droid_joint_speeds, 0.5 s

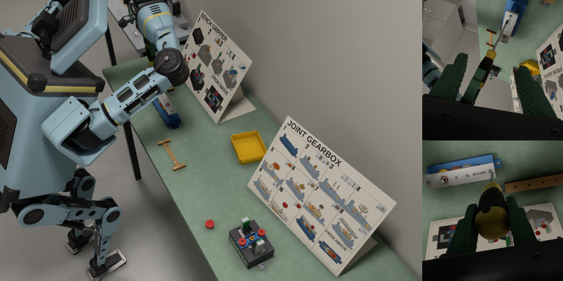R joints 143 17 -83 89 -70 103 -93, 480 -42 264, 2 1 -100, 20 98 1, 32. L joints 133 27 -83 58 -38 103 121, 554 120 289, -41 -62 -67, 91 -34 -24, 58. Torso joints 354. Base. Camera -233 -1180 1184, 45 50 -74, 74 -67 0

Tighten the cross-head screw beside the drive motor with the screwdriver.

[-0.06, 0.04, -0.02, 0.07, -0.05, -0.05, 0.01, 1.00, 0.00, 0.00, 0.00, 0.00, 0.00, 0.00, 0.00, 0.47, 0.000, 0.000, 0.000, 0.000]
